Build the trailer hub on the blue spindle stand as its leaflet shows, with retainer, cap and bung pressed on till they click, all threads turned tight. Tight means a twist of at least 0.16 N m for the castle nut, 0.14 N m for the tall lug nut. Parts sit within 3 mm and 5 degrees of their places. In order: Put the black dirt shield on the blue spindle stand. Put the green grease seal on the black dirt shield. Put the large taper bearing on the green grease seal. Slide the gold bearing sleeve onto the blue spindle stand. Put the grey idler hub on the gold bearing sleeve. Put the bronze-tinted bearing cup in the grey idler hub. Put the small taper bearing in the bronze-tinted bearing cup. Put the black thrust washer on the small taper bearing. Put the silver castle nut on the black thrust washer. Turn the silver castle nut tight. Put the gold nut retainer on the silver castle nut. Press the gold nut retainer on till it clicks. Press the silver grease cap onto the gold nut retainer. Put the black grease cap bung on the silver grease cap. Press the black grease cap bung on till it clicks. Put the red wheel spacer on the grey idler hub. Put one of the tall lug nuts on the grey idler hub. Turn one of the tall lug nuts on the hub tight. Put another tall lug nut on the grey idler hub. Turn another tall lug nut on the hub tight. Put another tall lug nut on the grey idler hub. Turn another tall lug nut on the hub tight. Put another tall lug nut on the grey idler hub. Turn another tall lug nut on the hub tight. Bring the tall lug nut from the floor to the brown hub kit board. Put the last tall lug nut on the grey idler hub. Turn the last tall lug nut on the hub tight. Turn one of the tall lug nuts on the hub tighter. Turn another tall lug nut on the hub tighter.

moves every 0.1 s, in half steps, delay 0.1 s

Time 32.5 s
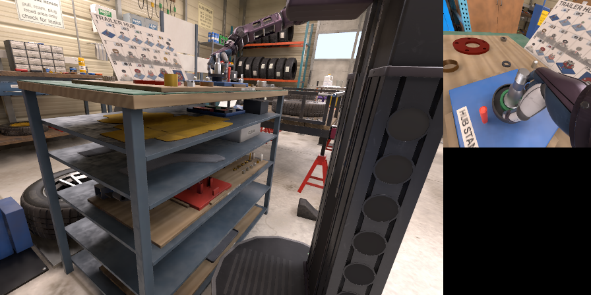C518 R495493484501591458400500499036t513506605i513572606m505537556r491535549l482535544e579429498

Rt501510500i501492500m500500502r500500502l501500502
Rt501511499i501490499m500500497r500500498l501500498
Rt500496500i500504500m500500501r500500501l500500501
R500476498t499491500i499508500m500500503r500500502l500500501
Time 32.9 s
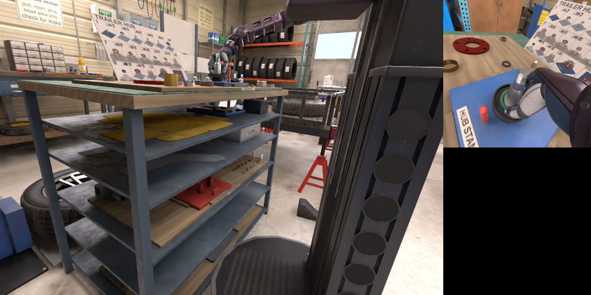C518 R495493484501591458400500499024t514514604i513565605m505537559r491534553l482533548e579429498

R502446498502502500500t499493500i499504500
R519432516502510500500t500495500i500503500r500500501l500500501
R547440539500524500500t500498500
R570466562498534500500t500499500i500502500
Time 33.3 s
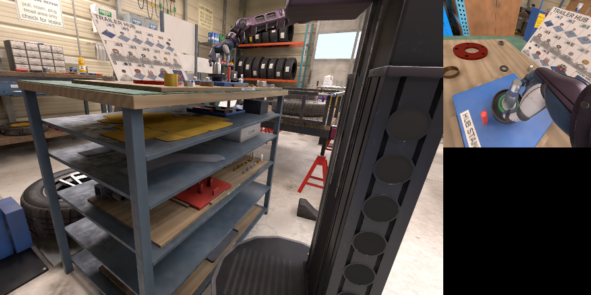C518 R497484486499591459400500503037t513505605i513573606m505537562r491534555l482533549e583428497

R580490573500540500500
R582508575500540500500
R582514575500542500500e569498464
R584516575500542500500e564500461
